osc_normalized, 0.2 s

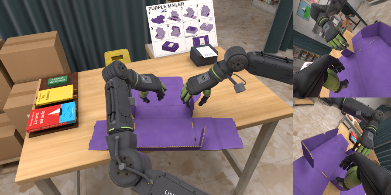R 520 151 911, 17 2 -98, 15 99 4, 31, tips 16 24 125, 21 71 125, 4 70 125, -13 71 122, -27 73 109. L 587 295 918, 29 -13 -95, 0 99 -13, 31, tips 15 -24 124, 21 -70 125, 4 -70 125, -12 -71 122, -27 -73 110. Base. Camera -29 443 1461, 75 -15 -64, -24 -97 -6

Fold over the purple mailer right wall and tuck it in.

[-0.096, 0.018, 0.003, -0.037, 0.070, 0.088, 0.34, 0.000, 0.000, 0.000, 0.000, 0.000, 0.000, 0.000, 0.000, 0.000, 0.000, 0.000, 0.000, 0.000, 0.000, 0.000, 0.003, 0.001, -0.002, 0.000, 0.000, 0.000, 0.34, 0.000, 0.000, 0.000, 0.000, 0.000, 0.000, 0.000, 0.000, 0.000, 0.000, 0.000, 0.000, 0.000, 0.000, 0.000, 0.000, 0.000, 0.000]
